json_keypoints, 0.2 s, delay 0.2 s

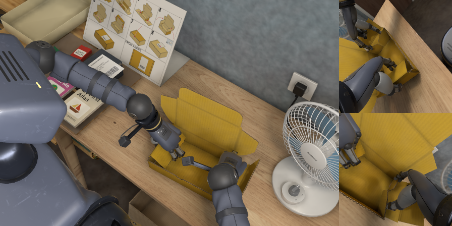R 495 -169 75, 4 4 -100, 97 24 5, 76, tips 14 4 126, 24 94 126, 6 95 124, -10 40 58, -21 40 53. L 459 32 55, 18 24 -96, -16 96 21, 53, tips 15 -22 124, 23 -92 126, 5 -88 124, -10 -40 63, -22 -39 57. Base. Camera -30 -393 1116, 46 38 -80, 64 -77 1
{"right": {"points": [490.8, -173.8, 194.4, 448.9, -180.8, 72.4, 541.5, -157.7, 76.8], "thumb": [14.2, 3.9, 125.6], "index": [23.8, 94.1, 126.4], "middle": [6.1, 94.8, 123.5], "ring": [-9.6, 40.2, 58.2], "little": [-21.3, 40.3, 52.6]}, "left": {"points": [437.4, 4.1, 169.8, 452.8, 67.7, 62.8, 464.3, -2.9, 47.5], "thumb": [14.7, -22.1, 124.2], "index": [22.8, -92.1, 125.8], "middle": [4.7, -88.2, 124.2], "ring": [-9.5, -40.3, 63.1], "little": [-21.6, -39.3, 56.9]}, "base": [0.0, 0.0, 0.000]}

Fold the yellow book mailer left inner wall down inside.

{"right": {"points": [491.7, -174.8, 188.3, 439.7, -183.4, 68.0, 543.5, -157.6, 68.9], "thumb": [15.4, -4.6, 125.1], "index": [23.6, 99.1, 125.7], "middle": [6.1, 99.0, 125.6], "ring": [-9.6, 41.2, 60.2], "little": [-21.5, 40.7, 55.7]}, "left": {"points": [439.3, 2.0, 169.1, 455.9, 58.1, 60.5, 464.9, 2.7, 48.4], "thumb": [14.8, -32.0, 122.2], "index": [23.8, -90.1, 125.8], "middle": [5.7, -86.2, 123.2], "ring": [-9.6, -40.4, 63.7], "little": [-21.2, -39.3, 57.6]}}
